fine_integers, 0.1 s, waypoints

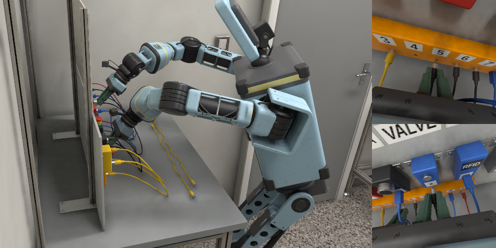R 714 -28 222, 61 27 -74, 40 -92 0, 13. L 655 103 92, 61 26 -75, 40 -92 1, 13. Base. Camera 296 1383 848, 4 -90 -44, -99 -7 7
71378,-2841,22208,-27408,-5716,-10545,1254,65452,10294,9220,-27615,-5822,-10379,1253,0,0,0

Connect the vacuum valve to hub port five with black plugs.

72730,-2140,22208,-27451,-5607,-10551,0,66819,10796,9220,-27624,-5816,-10376,0,13,49,-4
